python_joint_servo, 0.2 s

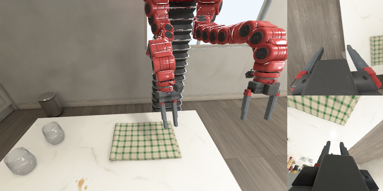R joints -28 17 27 14 41 -30 165, 761 -189 191, 44 10 -89, -24 97 -1, 32. L joints -40 27 25 6 12 -29 -11, 770 134 218, 31 -2 -95, -6 -100 0, 80. Torso joints 882. Camera 1119 -306 582, -82 3 -57, 5 100 -2
right.servo_j([-0.486, 0.304, 0.478, 0.245, 0.723, -0.530, 2.881])
right.gripper.move(0.032)
left.servo_j([-0.692, 0.465, 0.442, 0.097, 0.207, -0.511, -0.195])
left.gripper.move(0.080)
torso.move(0.882)

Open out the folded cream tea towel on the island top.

right.servo_j([-0.484, 0.304, 0.478, 0.246, 0.726, -0.531, 2.883])
left.servo_j([-0.693, 0.465, 0.442, 0.097, 0.207, -0.511, -0.194])
torso.move(0.862)
